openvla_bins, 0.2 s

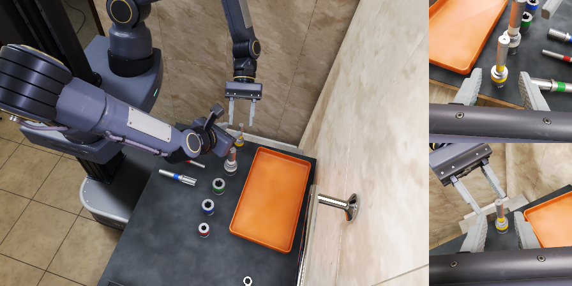R 45 -34 854, 54 -19 82, 75 55 -36, 36. L 81 -65 950, -8 100 3, -100 -8 4, 50. Camera 844, 0 -55 -83

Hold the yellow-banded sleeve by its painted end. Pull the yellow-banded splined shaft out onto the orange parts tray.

135 125 140 127 126 128 84 128 137 135 127 130 130 116
